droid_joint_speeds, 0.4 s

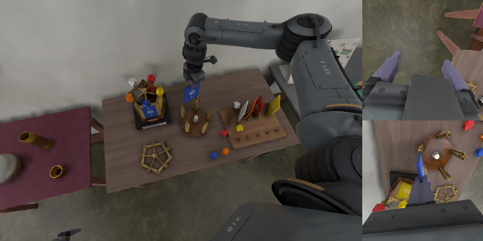R joints 84 57 -96 87 -79 -3 41, 502 -400 320, -1 -1 -100, -98 19 1, 3. L joints -10 8 12 111 38 -105 7, 342 400 196, 1 0 -100, 82 -58 0, 94. Torso joints 637. Base. Camera 203 -40 955, 29 -28 -92, -69 -72 0

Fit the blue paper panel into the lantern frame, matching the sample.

[-0.01, -0.05, -0.05, -0.06, 0.05, 0.01, 0.01, 1.00, 0.01, -0.01, 0.01, -0.02, 0.00, 0.02, -0.01, 0.00, 0.008, 0.000, 0.000, 0.000]
